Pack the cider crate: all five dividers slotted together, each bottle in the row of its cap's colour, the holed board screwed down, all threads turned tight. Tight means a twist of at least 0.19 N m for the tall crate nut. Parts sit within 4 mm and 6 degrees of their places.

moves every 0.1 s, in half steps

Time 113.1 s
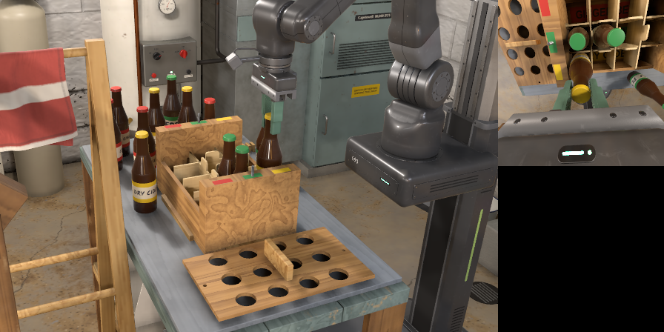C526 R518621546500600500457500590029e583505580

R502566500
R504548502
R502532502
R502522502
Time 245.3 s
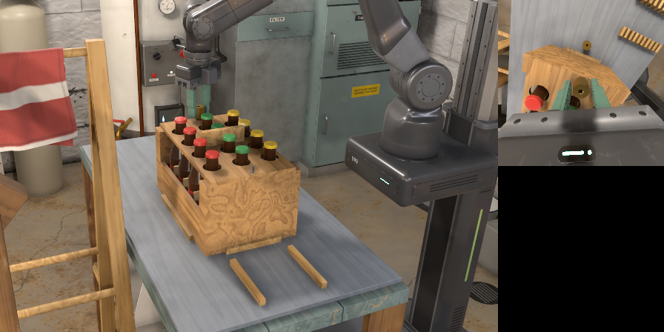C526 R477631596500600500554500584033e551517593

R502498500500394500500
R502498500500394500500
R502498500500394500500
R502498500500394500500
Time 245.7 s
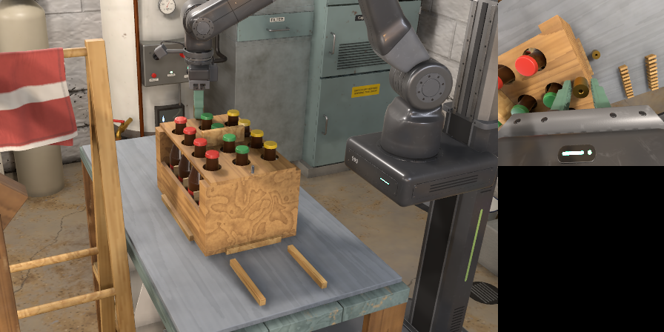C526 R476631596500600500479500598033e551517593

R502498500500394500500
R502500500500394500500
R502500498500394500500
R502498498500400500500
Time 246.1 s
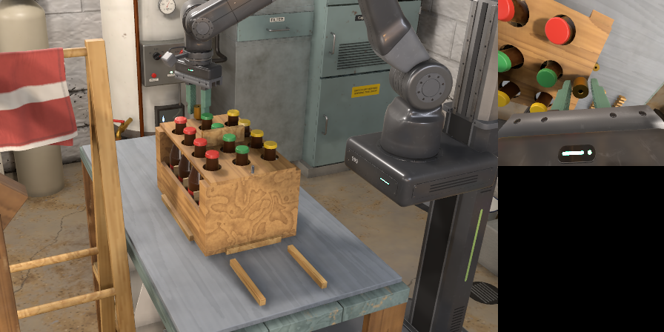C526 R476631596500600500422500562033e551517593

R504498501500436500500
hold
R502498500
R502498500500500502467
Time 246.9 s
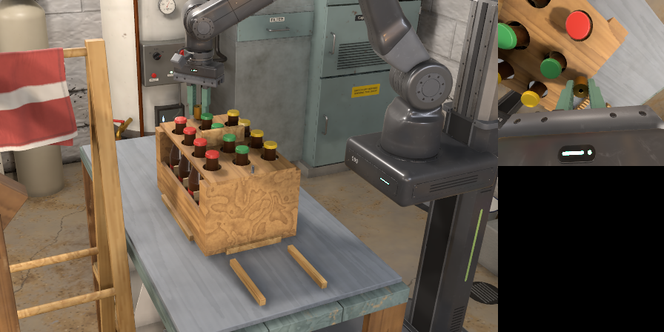C526 R477631596500600500407500538023e551517593

hold
R502498498500508500500
R502498498500542500500
R502498498500580500500
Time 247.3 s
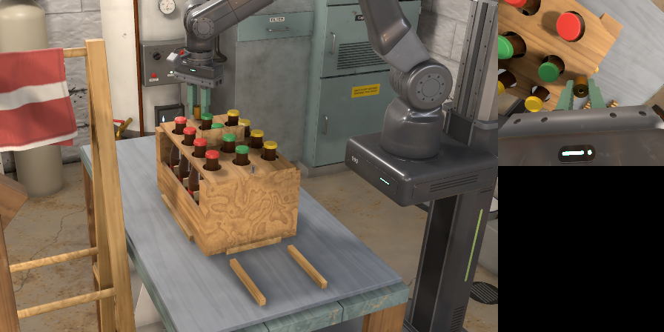C526 R477631596500600500413500549023e551517593

R502498498500598500500
R502498500500602500500
R500498500500602500500
R500498500500602500500
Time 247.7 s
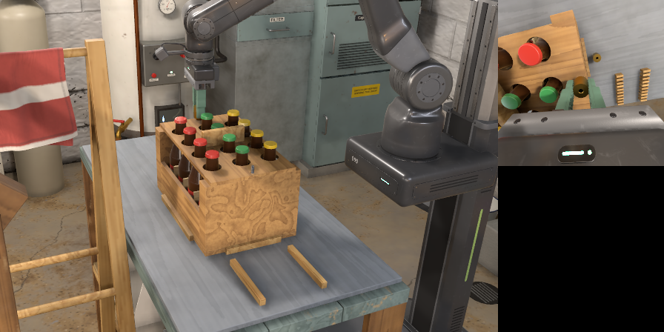C526 R477631596500600500478500598023e551517593

R500498500500602500500
R500498500500602500500
R500498500500602500500
R500498500500602500500
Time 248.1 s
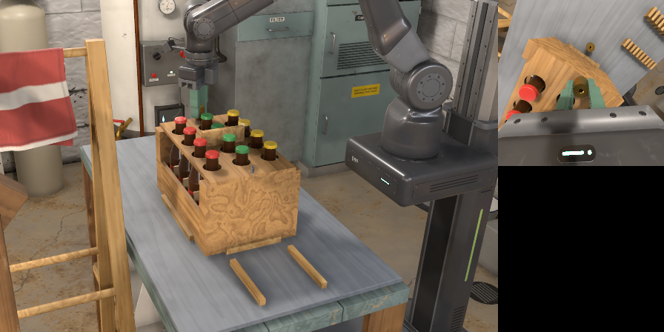C526 R477631595500600500551500586023e551517593

R500498500498604500500
R502498500498596500500
R502498500500560500500
R502498502500522500500
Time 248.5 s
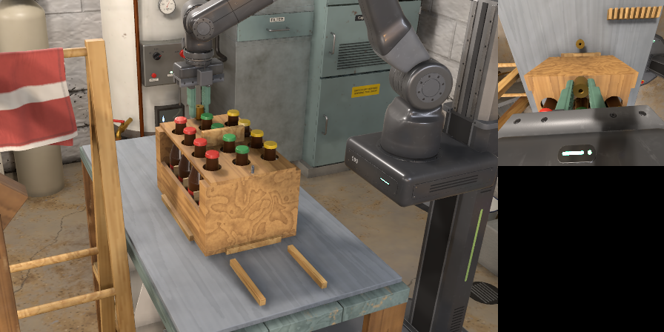C526 R477631595500600500588500547023e551517593

hold
hold
R502498502500540500500
R502498502500580500500
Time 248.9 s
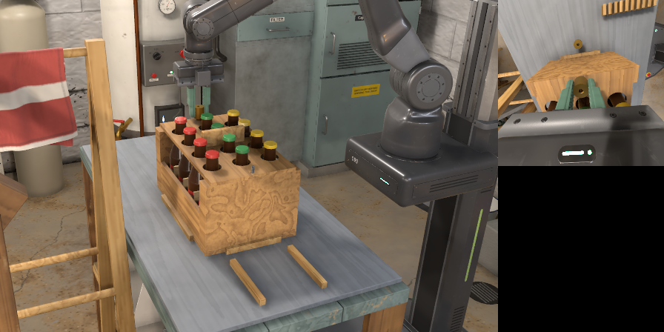C526 R477631595500600500596500528023e551517593

R502498502500596500500
R502498502500598500500
R502498502500600500500
R502498502500594500500
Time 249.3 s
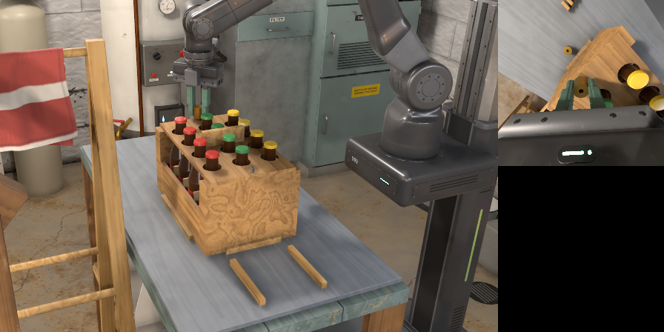C526 R476631595500600500591500460023e551517593

R502498502500560500500
R502498500500524500500
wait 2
R502498500500502500514
hold
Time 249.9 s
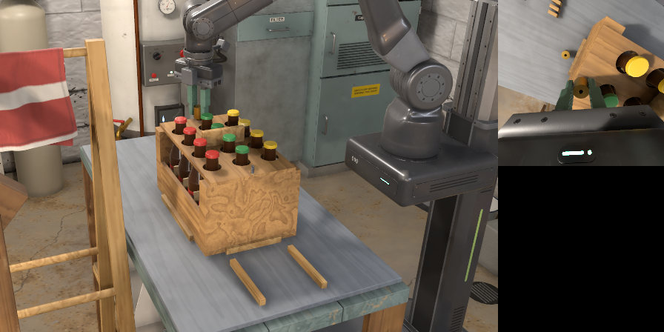C526 R477631596500600500583500444024e551517593

hold
hold
hold
hold
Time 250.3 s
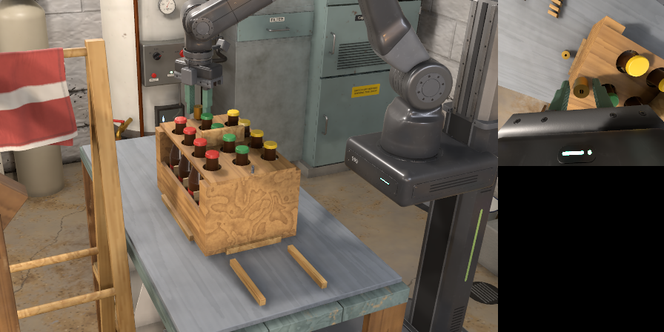C526 R476631596500600500583500444038e551517593

R502494498
R502472498
R502446500500496502500
R499426504496486503500
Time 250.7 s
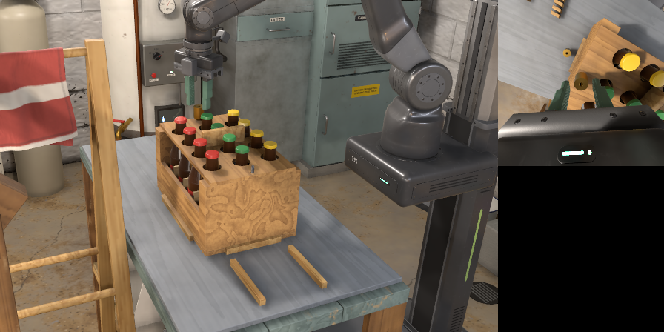C526 R476626596500600500583500444038e554515593

R495424505494478503500
R491452509491470505500
R491486509489464505500
R491506509487462504500
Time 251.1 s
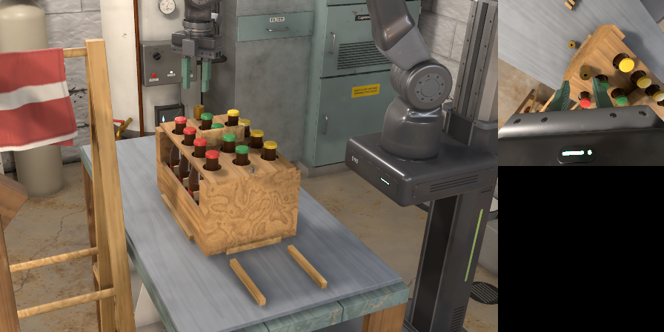C526 R474616597497600492594500467038e558513596

R491508509487462504500
R493508509488464502500
R495506507488464502500
R495508507488464500500
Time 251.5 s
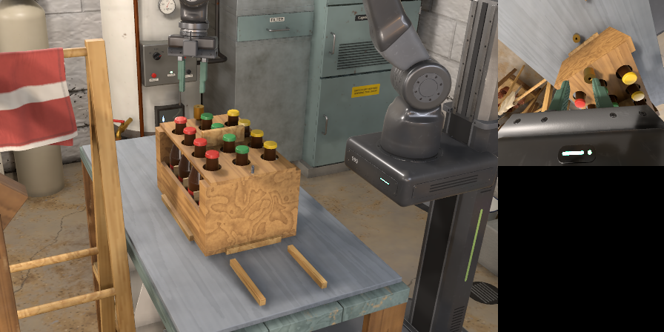C526 R472618599499598482600500493038e554515599

R495508509488462500500
R495508509488462500500
R495508507488464498500
R495508509488464498500
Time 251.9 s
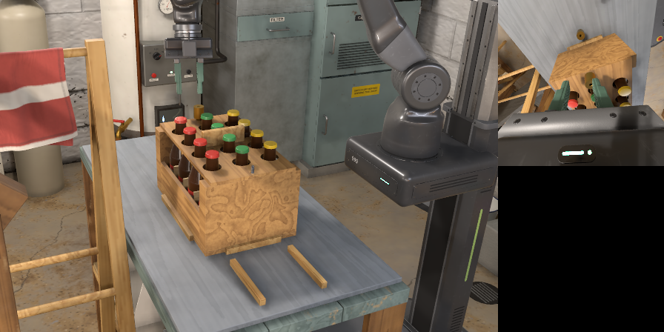C526 R471620601506596474598500521038e549518602

R497516510488462497500
R497528510488462497500
R497540510489464495500
R497556510489464495500
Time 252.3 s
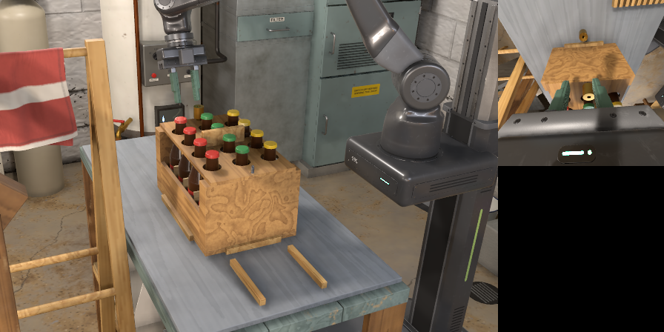C526 R469627603517594469588500547038e540524605

R499568510491464495500
R499574510491464493500
R497574510491462493500
R497576512491462493500
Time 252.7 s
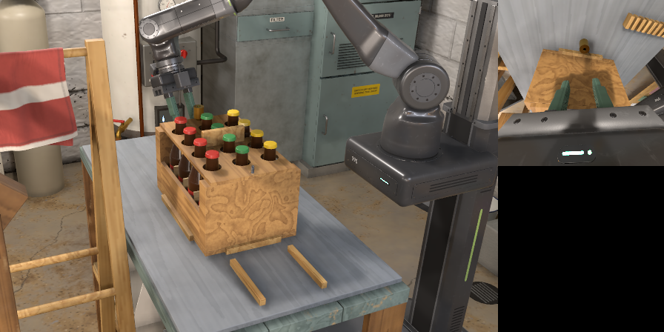C526 R468643606530590469572500570038e528537606

R498574512491464491500
R498574512493464491500
R498570512495466491500
R499556508495472493500
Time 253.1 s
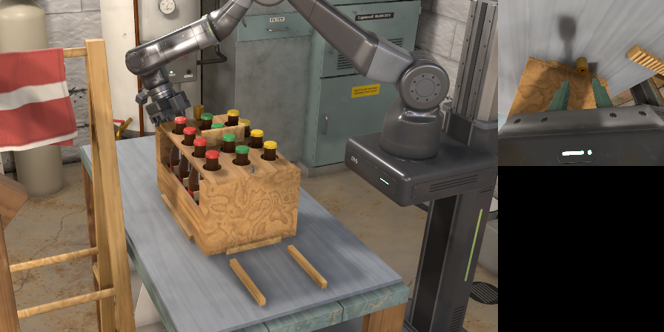C526 R467659609544586473552500586038e516552606

R499538506497480496500
R501518504
hold
hold
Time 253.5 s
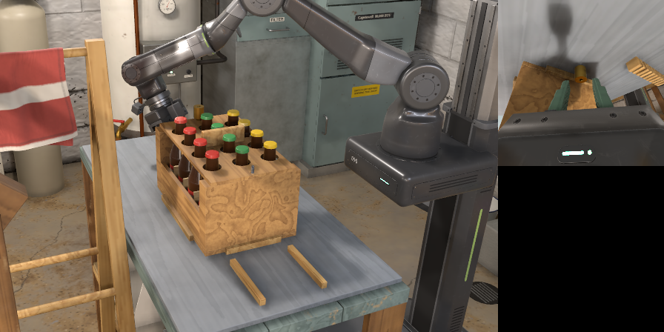C526 R467663609547585475546500589038e513558606

hold
hold
hold
R502500498
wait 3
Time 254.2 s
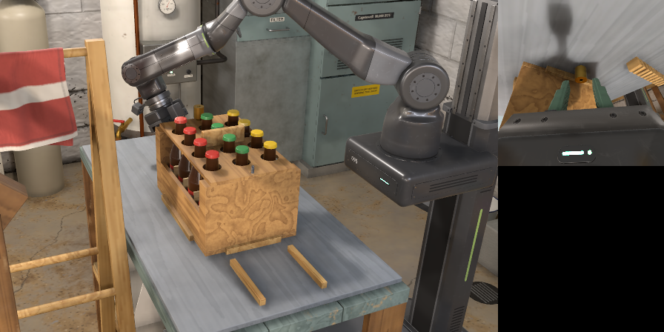C526 R467663609547585475546500589038e513558606

R511512495
R517528490
R524538487
R524538487
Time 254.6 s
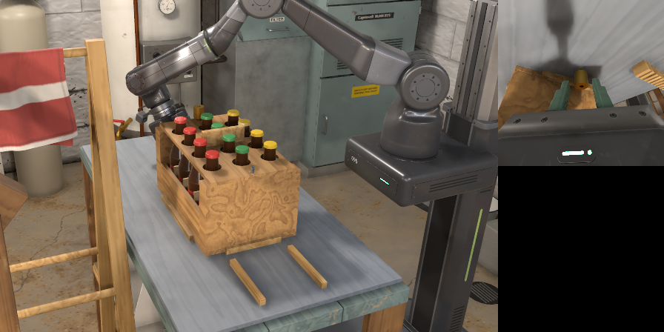C526 R470669607547585475546500589038e513559605

R522530489
R515522492
R509512495
hold
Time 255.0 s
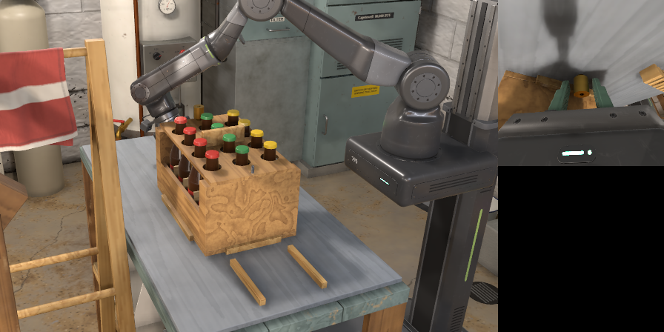C526 R472674606547585475546500589038e512561604

hold
R504498501500498500462
hold
R502498498500500500500
hold
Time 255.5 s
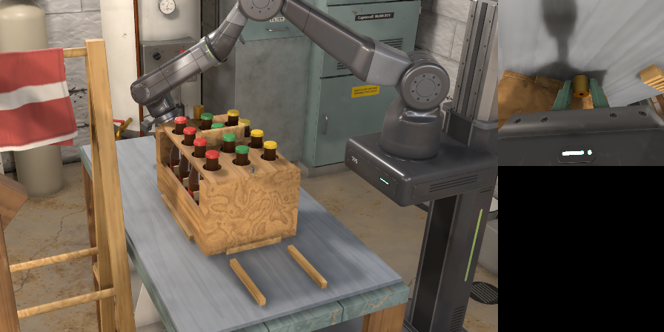C526 R473674606547585476546500589030e512561604

hold
hold
R500494500
R493480505
R485460510
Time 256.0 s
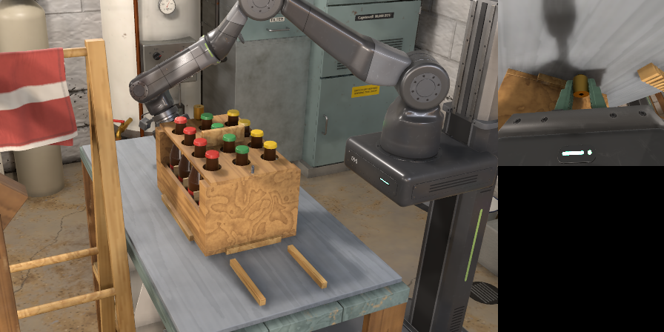C526 R471671607547585475546500589024e512560605

R476434511
R477412509500496500500
R488394502500494500500
R503388492500492500500
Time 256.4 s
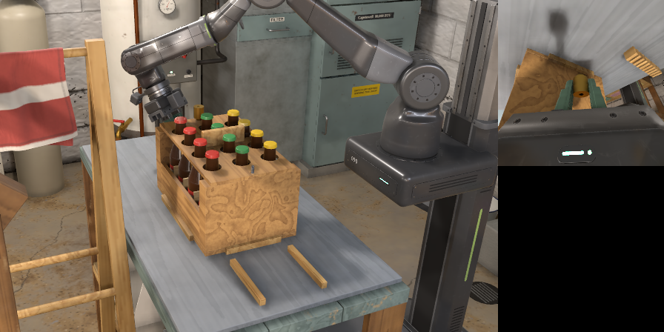C526 R467652608547585477543500590024e516554605

R512384487500490500500
R512386485500488498500
R512386481500486498500
R515392476500482500500
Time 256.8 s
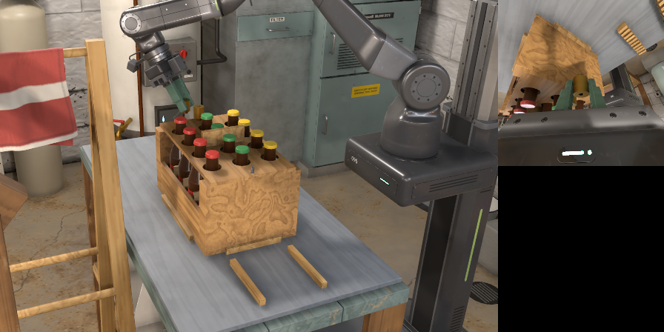C526 R469631605549585481536500593024e524542602

R522408467500474500500
R530430457500466498500
R532458452500462498500
R533478450500462500500
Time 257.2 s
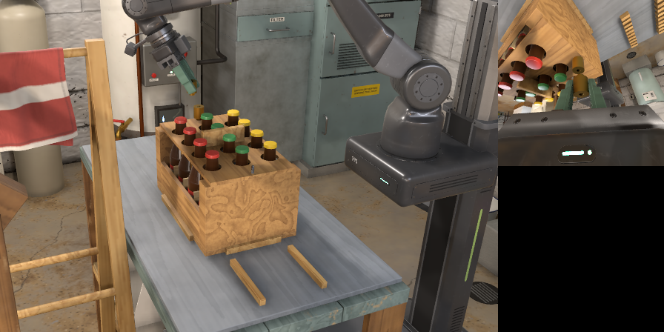C526 R475616596553585495510500599024e531534595

R533490450500462500500
R533494450500460500500
R530496451500460500500
R530494451500462500500
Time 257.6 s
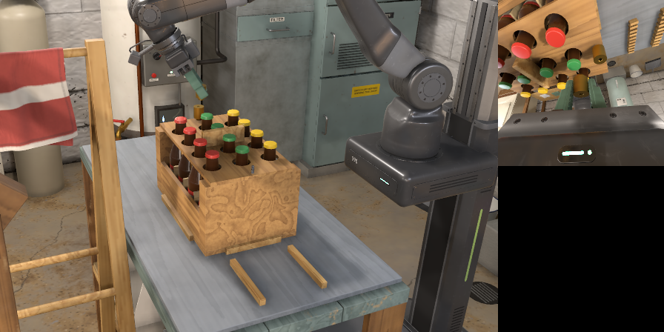C526 R481615585552585510481500598024e536530586

R530494451500462500500
R529494449500460500500
R529494449500460500500
R528494451500462500500
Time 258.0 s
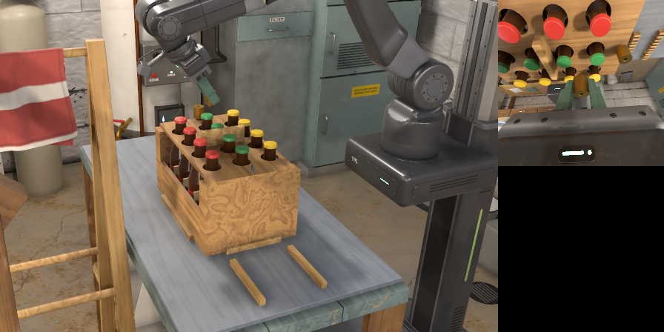C526 R486614576548585523457500590024e542527577

R528494451500462500500
R528496451500462500500
R528496451500460500500
R526494451500460500500
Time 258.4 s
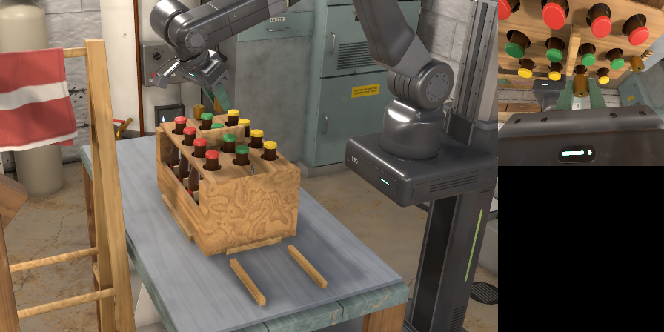C526 R493613564538585537430500571024e549525570

R526494451500462500500
R527494449500462500500
R527494449498462500500
R527494449498462500500
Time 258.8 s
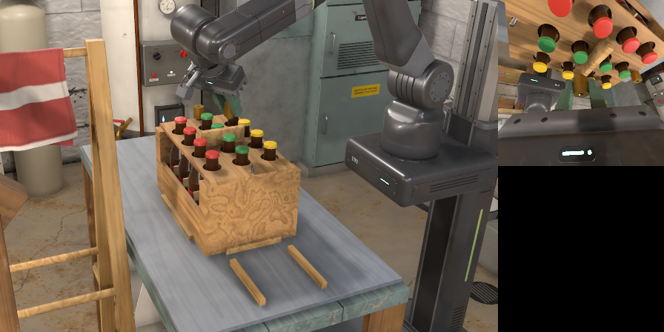C526 R497612554527585546414500552024e556522564

R524496451500460500500
R525496449500460500500
R525494449500462500500
R525494449500462500500
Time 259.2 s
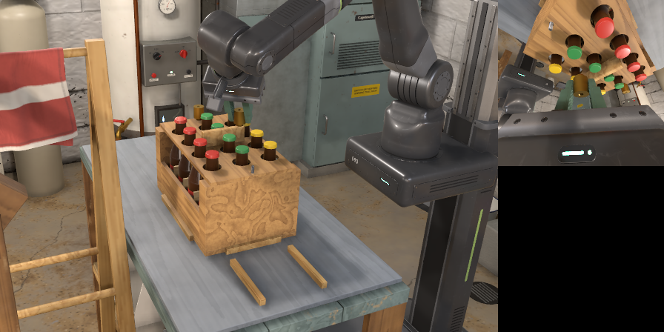C526 R503611541511585552402500521024e563521558

R525496449498460500500
R524502451498462500500
R524526455500464502500
R519552460500470502500
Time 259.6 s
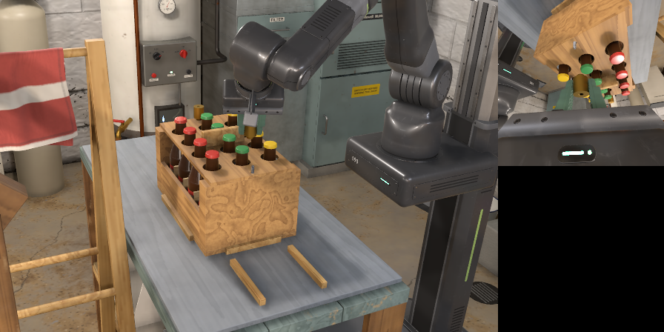C526 R508615531496585553400500493024e570520554

R513560473500480500500
R505550489
R504528499498498500500
R504508502
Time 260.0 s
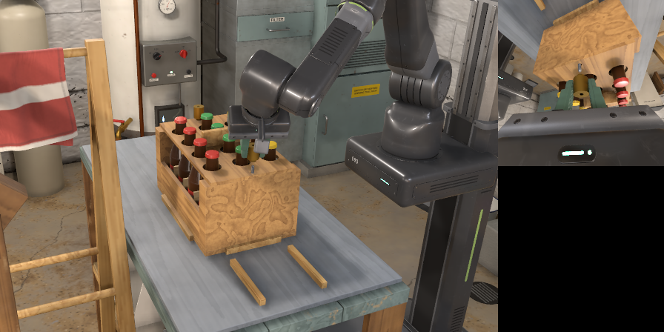C526 R509624528493585552401500487024e569523549

hold
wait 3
R499498504
R499498506
hold
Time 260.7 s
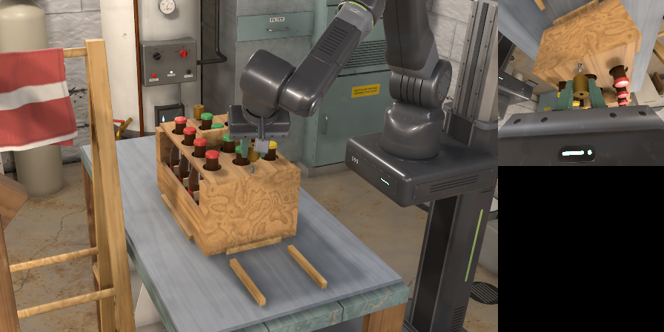C526 R509624528493585552401500487024e569523549

hold
hold
R502506502
R501516504
R501520504
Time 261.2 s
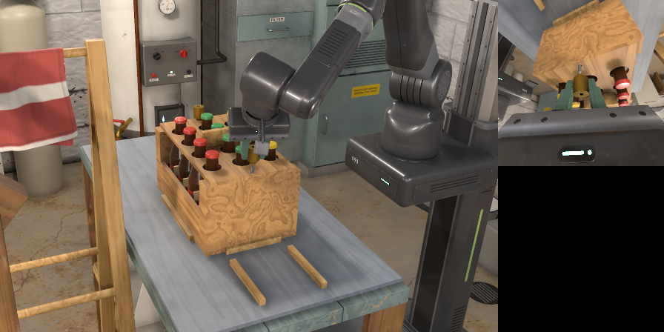C526 R509626528493585552401500487024e569524548

R502518502
R502516502500498500500
R502516502
hold
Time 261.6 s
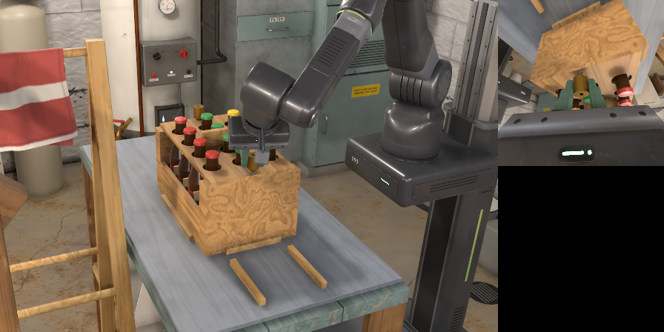C526 R509630528493585553401500487024e568525547

hold
R502502502500500500510
R502502502500500500509
hold
hold
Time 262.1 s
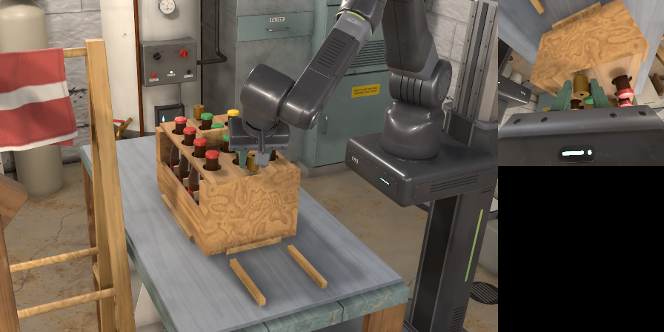C526 R509630528493585553401500487034e568526547

R500500502498500500500
R500500502490500499500
R502500502482500498500
R502500500472502496500
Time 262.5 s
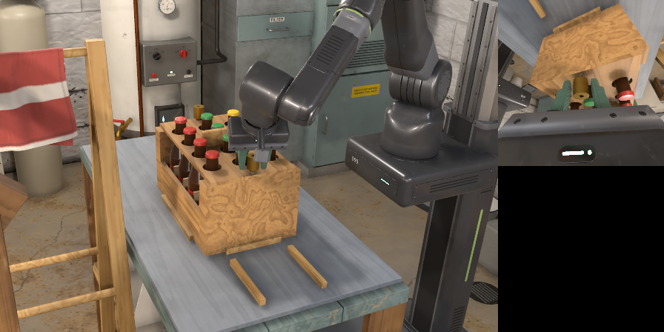C526 R509631528494588547401500486033e568524549

R502500498466502496500
R500500498462500495500
R502500498462500495500
R502500498462500495500
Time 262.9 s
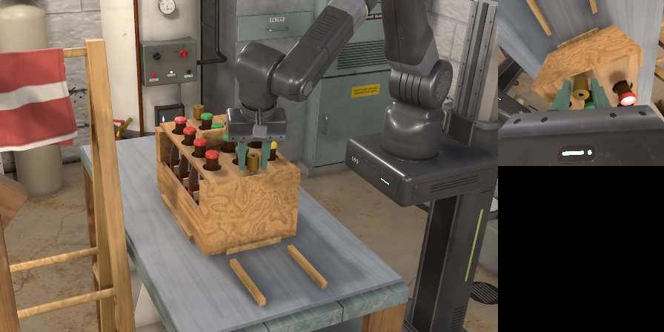C526 R509632527497597523401500487033e569518558

R502498498464500495500
R500498498470500496500
R500498498480492497500
R502498500490454499500
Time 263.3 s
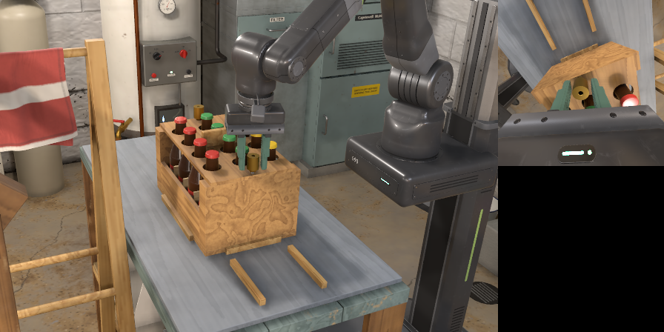C526 R509632527500600503401500486033e570515564

R502498500496416499500
R502498500498396500500
R502500502500390500500
R502498502500390500500
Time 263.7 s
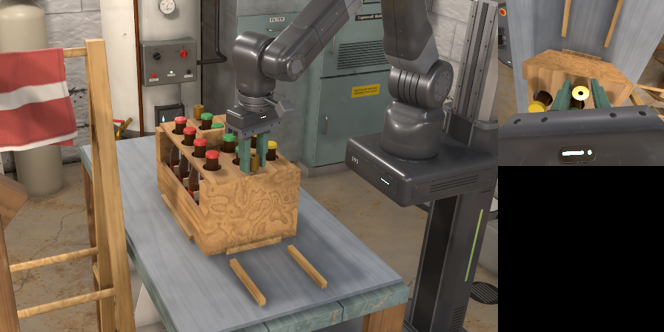C526 R509632526500600500434500425033e570515565

R502498502500392500500
R502498502500392500500
R502498502500390500500
R502498500500390500500
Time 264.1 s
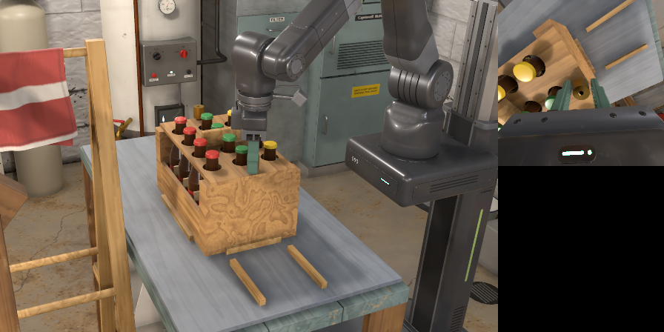C526 R509632526500600500498500400033e570515565

R502498500500398500500
R502498502500436500500
R502498502500476500500
hold
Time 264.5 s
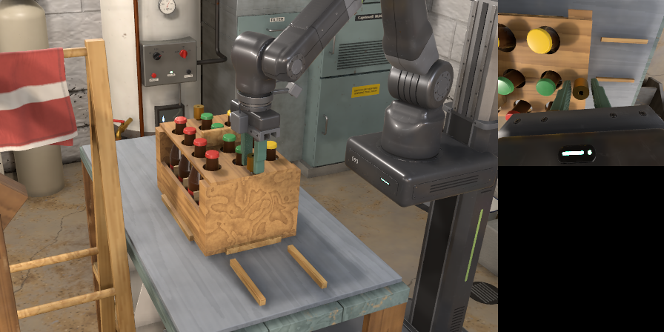C526 R509631526500600501555500416033e570515564

R502498502498500500467
hold
hold
hold
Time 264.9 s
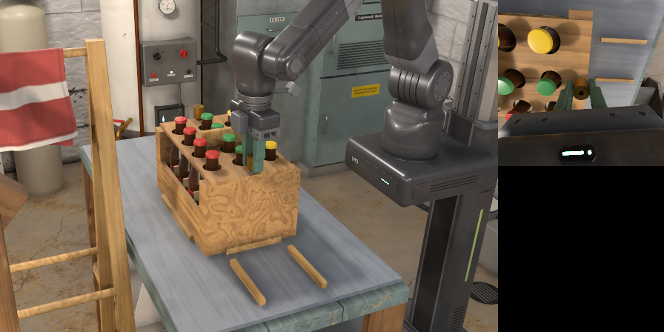C526 R509631526500600500555500416025e570515565

hold
hold
R502500502500508502500
R502500502500548500500
R502500502500588500500
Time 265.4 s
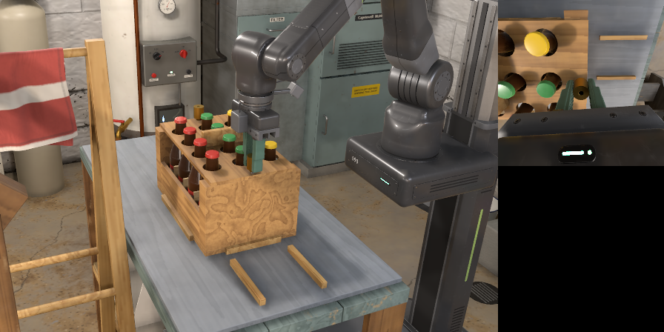C526 R509631526500600500549500413023e570515565

R502500502500608500500
R502500502500614500500
R502500502500614500500
R502500502500614500500
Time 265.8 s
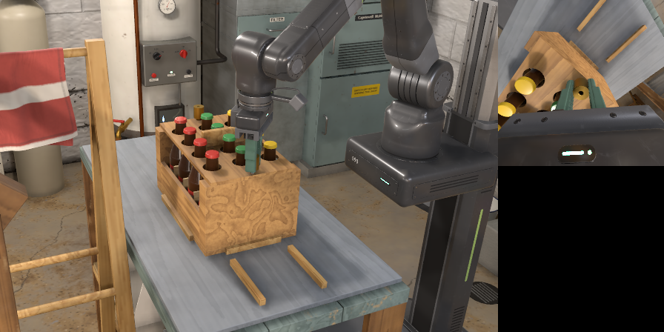C526 R509631526500600500463500407023e570515565

R502500502500614500500
R502500502500612500500
R502498502500612500500
R502498502500614500500
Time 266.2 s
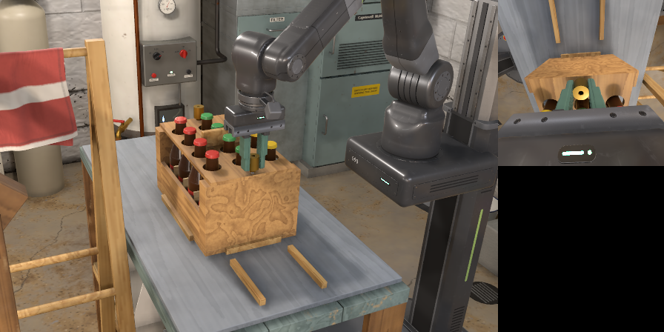C526 R509631526500600500406500465023e570515565

R502498502500614500500
R502498502500614500500
R502498502500614500500
R502498502500614500500
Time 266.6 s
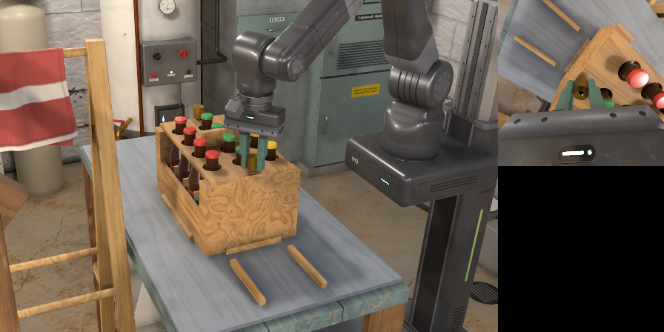C526 R509632526500600500412500547023e570515565

R502498502500612500500
R502498502500612500500
R502498502500614500500
R502498502500614500500
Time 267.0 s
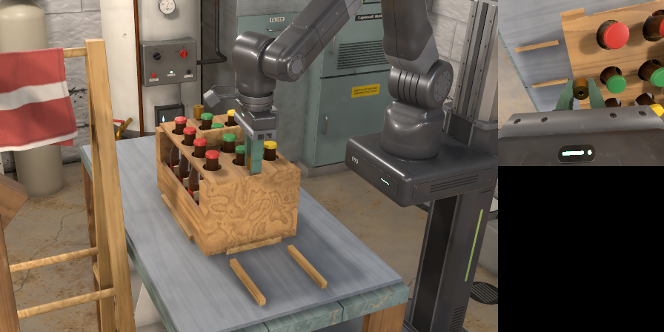C526 R509632526500600500476500597023e570515565

R502498502500614500500
R502498502500614500500
R502498502500614500500
R502498502500612500500
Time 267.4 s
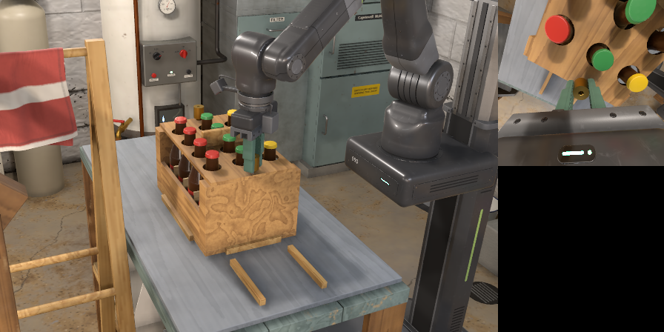C526 R509632526500600500556500583023e570515565

R502498502500612500500
R502498502500614500500
R502498502500614500500
R502498502500614500500
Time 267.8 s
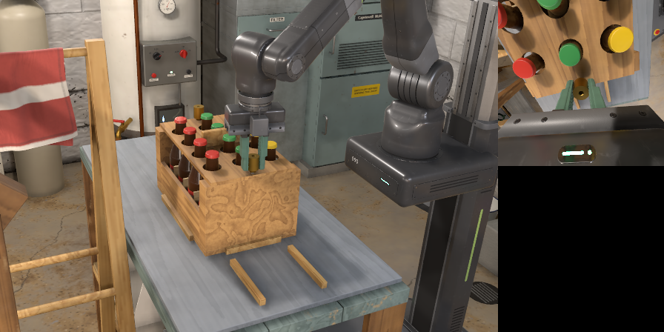C526 R509632526500600500599500514023e570515565

R502498502500614500500
R502498502500606500500
R502498502500566500500
R502498502500524500500
